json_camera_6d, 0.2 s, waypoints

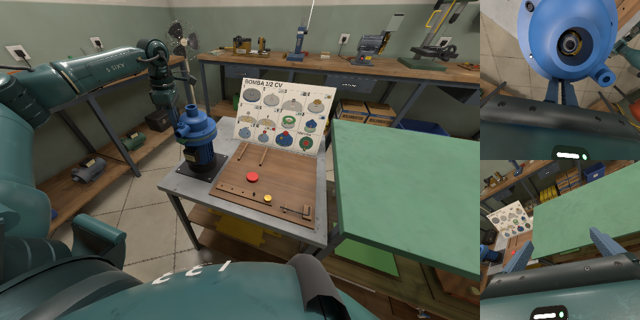R 535 67 -53, 26 -19 95, 92 36 -18, 110. L -227 -130 564, 1 74 67, 10 67 -74, 8. Base. Head 20 42. Camera 497, 0 -74 -68
{"right": {"position": [0.535, 0.067, -0.053], "rotation": [0.307, -0.914, -0.263, 0.915, 0.360, -0.181], "gripper": 0.110}, "left": {"position": [-0.227, -0.130, 0.564], "rotation": [0.995, -0.079, 0.067, 0.103, 0.666, -0.739], "gripper": 0.008}, "base": [0.000, 0.000, 0.000], "head": [0.355, 0.741]}

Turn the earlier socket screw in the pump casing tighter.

{"right": {"position": [0.535, 0.067, -0.053], "rotation": [0.307, -0.914, -0.263, 0.915, 0.360, -0.181], "gripper": 0.110}, "left": {"position": [-0.227, -0.130, 0.564], "rotation": [1.000, -0.021, 0.003, 0.016, 0.670, -0.743], "gripper": 0.000}, "base": [0.000, 0.000, 0.000], "head": [0.353, 0.741]}
